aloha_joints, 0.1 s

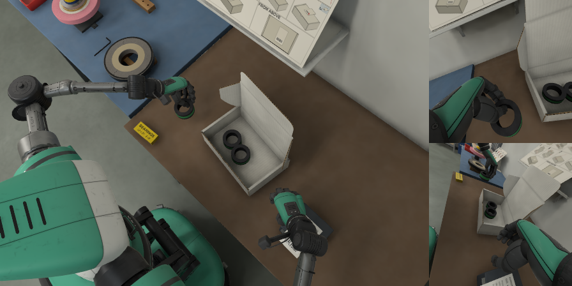R joints 53 76 -42 112 108 -62 -29, 460 -231 139, -6 15 -99, 54 84 10, 36, tips 15 21 124, 21 72 125, 4 72 126, -13 73 122, -28 74 109. L joints 78 78 -73 124 59 -56 68, 509 234 130, 7 -30 -95, -99 -16 -3, 6, tips 16 -37 124, 21 -57 125, 4 -58 125, -13 -53 122, -28 -55 110. Torso joints 221. Base. Camera 274 -328 1183, 17 34 -92, 74 -67 -11
[1.364, 1.366, -1.276, 2.167, 1.022, -0.971, 1.195, 0.06, 0.016, -0.037, 0.124, 0.021, -0.057, 0.125, 0.004, -0.058, 0.125, -0.013, -0.053, 0.122, -0.028, -0.055, 0.110, 0.920, 1.321, -0.729, 1.953, 1.879, -1.079, -0.510, 0.38, 0.015, 0.021, 0.124, 0.021, 0.072, 0.125, 0.004, 0.072, 0.126, -0.013, 0.073, 0.122, -0.028, 0.074, 0.109, 0.221, 0.000, 0.000, 0.000]

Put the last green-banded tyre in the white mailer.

[1.444, 1.281, -1.352, 2.200, 1.039, -0.993, 1.190, 0.00, 0.017, -0.052, 0.119, 0.021, -0.048, 0.122, 0.004, -0.052, 0.123, -0.013, -0.053, 0.122, -0.027, -0.055, 0.110, 0.920, 1.322, -0.728, 1.953, 1.881, -1.079, -0.510, 0.38, 0.015, 0.021, 0.124, 0.021, 0.072, 0.125, 0.004, 0.072, 0.126, -0.013, 0.074, 0.122, -0.028, 0.074, 0.109, 0.220, 0.000, 0.000, 0.000]
